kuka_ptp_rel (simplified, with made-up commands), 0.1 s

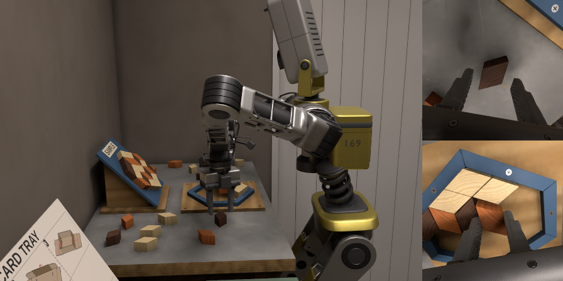R joints 82 36 -87 130 -95 93 87, 301 -92 63, -1 0 -100, -10 99 0, 32. L joints 119 29 -128 129 -83 57 26, 313 111 47, 0 1 -100, -90 -44 -1, 54. Torso joints 380. Base. Camera 240 1313 538, 8 -97 -23, -100 -8 -2

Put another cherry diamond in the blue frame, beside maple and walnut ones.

R: PTP_REL {A1 -0.40, A2 0.29, A3 -0.37, A4 0.40, A5 -0.62, A6 -0.23, A7 0.12}
R: GRIP(28.5)
L: PTP_REL {A1 -0.29, A2 -0.04, A3 -0.28, A4 0.08, A5 -0.56, A6 -0.26, A7 0.30}
L: GRIP(54.1)
